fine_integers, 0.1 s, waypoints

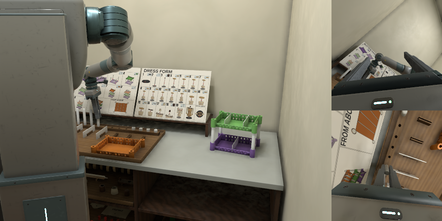R 731 -174 84, -5 -13 -99, -94 34 0, 15. L 524 69 347, 75 -56 37, -57 -25 78, 128. Base. Camera -1023 -166 624, 93 -22 -28, -23 -97 0
73147,-17413,8405,17333,-24727,1195,1472,52430,6868,34710,12813,2293,13074,12800,0,0,0

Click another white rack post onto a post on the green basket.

73147,-17413,8805,17351,-24748,1215,0,52440,6795,34707,12863,2287,13044,12800,-7,19,1
